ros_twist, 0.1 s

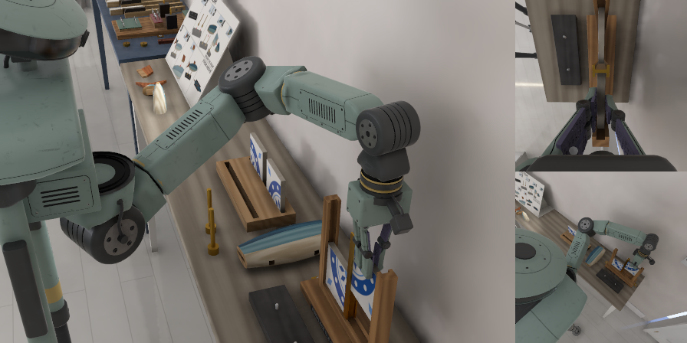R 630 -220 213, -1 0 -100, 100 0 -1, 12. Base. Camera 209 -955 916, 25 80 -54, 95 -30 0

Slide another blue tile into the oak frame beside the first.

twist: {linear: {x: 0.000, y: -0.001, z: -0.183}, angular: {x: 0.00, y: 0.00, z: 0.00}}
gripper: {position: 0.000}
cmd_vel: {linear: {x: 0.000, y: 0.000}, angular: {z: 0.00}}
